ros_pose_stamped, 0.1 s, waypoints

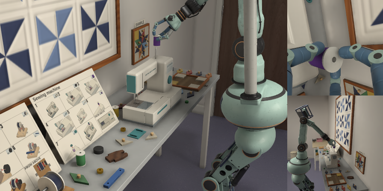R 454 24 377, 66 40 -63, 72 -59 38, 30, tips 0 -27 146, 12 8 142, -23 14 146. Base. Camera -307 1695 817, 41 -82 -39, -89 -45 0
pose: {position: {x: 0.4537, y: 0.0244, z: 0.3774}, orientation: {x: -0.781, y: -0.454, z: -0.428, w: 0.008}}
gripper: {position: 0.0296}
thumb: {thumb_x: 0.0000, thumb_y: -0.0267, thumb_z: 0.1460}
index: {index_x: 0.0123, index_y: 0.0076, index_z: 0.1422}
middle: {middle_x: -0.0233, middle_y: 0.0140, middle_z: 0.1465}
base: {forward: 0.0000, left: 0.0000, turn_left: 0.000}

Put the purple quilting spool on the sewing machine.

pose: {position: {x: 0.4574, y: 0.0271, z: 0.3750}, orientation: {x: -0.781, y: -0.454, z: -0.429, w: 0.008}}
gripper: {position: 0.0146}
thumb: {thumb_x: 0.0000, thumb_y: -0.0180, thumb_z: 0.1432}
index: {index_x: 0.0122, index_y: 0.0076, index_z: 0.1422}
middle: {middle_x: -0.0160, middle_y: 0.0022, middle_z: 0.1421}
base: {forward: -0.0003, left: -0.0004, turn_left: 0.000}
